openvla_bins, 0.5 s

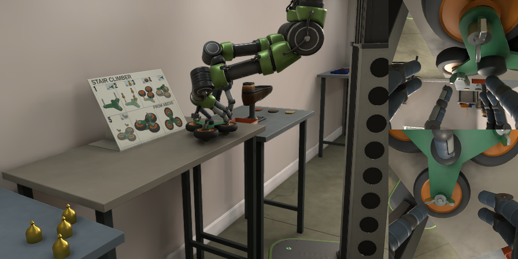R 114 -71 1533, 4 97 24, -51 -19 84, 61, tips 0 -40 145, 12 38 146, -12 38 146. L 90 -45 1465, 51 55 66, -72 -15 68, 78, tips 0 48 145, 12 -47 147, -12 -46 147. Base. Camera 398, -4 -97 -24

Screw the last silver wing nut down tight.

136 130 120 127 105 123 48 128 144 128 128 112 128 128 113 128 128 128 128 128 128 128 154 128 128 128 128 128 128 128 128 128 128 128 128
